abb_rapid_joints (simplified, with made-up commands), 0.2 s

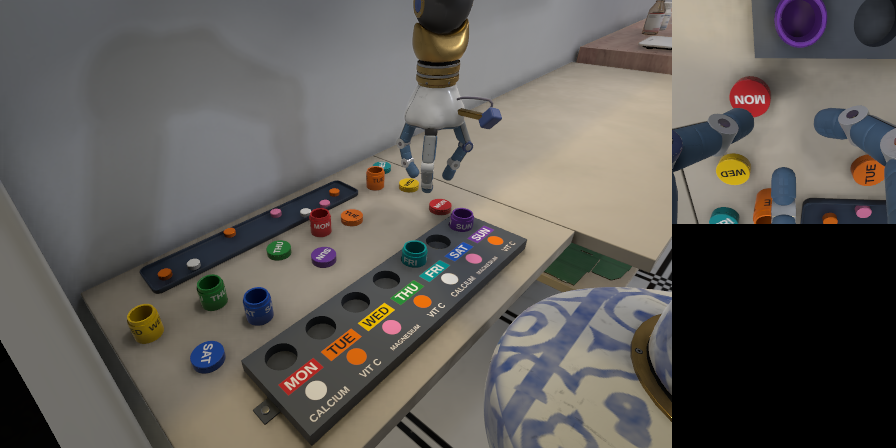R joints 14 31 -10 107 7 43 -88, 475 -168 78, -1 0 -100, 50 86 -1, 46, tips 0 -31 147, 26 16 147, -27 15 147. Torso joints 511. Base. Camera 132 347 395, 62 -55 -56, -69 -72 -5
MoveAbsJ [13.6,30.9,-10.5,106.8,7.4,43.2,-87.8], v10, fine, tool0;
g_MoveTo 45.6;
Set_thumb [0.0,-30.9,146.5];
Set_index [26.5,15.5,146.6];
Set_middle [-26.9,15.3,146.6];
Set_torso [511.3];
Set_base [0.0,0.0,0.0];

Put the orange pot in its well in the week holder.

MoveAbsJ [13.5,37.7,-9.7,94.3,7.6,48.6,-86.0], v300, fine, tool0;
g_MoveTo 45.8;
Set_thumb [0.0,-31.0,146.5];
Set_index [26.6,15.5,146.5];
Set_middle [-27.0,15.3,146.6];
Set_base [-0.1,-0.2,0.0];
